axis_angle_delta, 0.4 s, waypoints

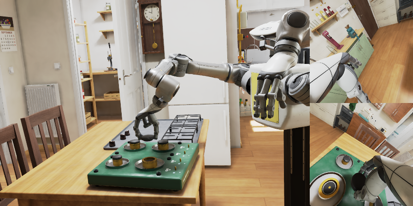R 698 29 163, -1 0 -100, 77 -63 -1, 51, tips 13 16 134, 26 83 135, 7 83 135, -11 47 60. L 472 570 352, 0 0 -100, -85 -53 0, 104, tips 9 10 133, 25 -112 135, 6 -113 135, -11 -113 131. Base. Camera 960 1299 539, -23 -96 -18, -97 25 -8

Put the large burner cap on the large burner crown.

right position: 1.7 7.1 -3.6; rotation: 0.10 -0.33 0.94 2.5; gripper: 3.7; thumb: 0.3 3.0 -0.7; index: -0.1 -1.5 -0.2; middle: 0.0 -1.6 -0.4; ring: 0.0 0.0 0.0
left position: 0.0 0.1 0.0
base: 0.0 0.0 0.0
